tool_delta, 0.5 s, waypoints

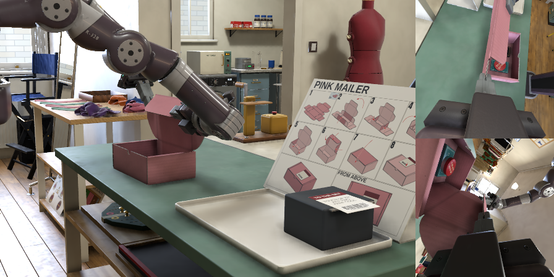R -79 182 1369, -54 1 84, -58 -73 -37, 2. L -172 181 1572, 38 77 -52, -83 3 -55, 2. Base. Camera 357, 0 18 98, 100 0 0

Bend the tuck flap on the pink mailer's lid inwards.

R480538501500501615523 L498501501500500500498 B499499500
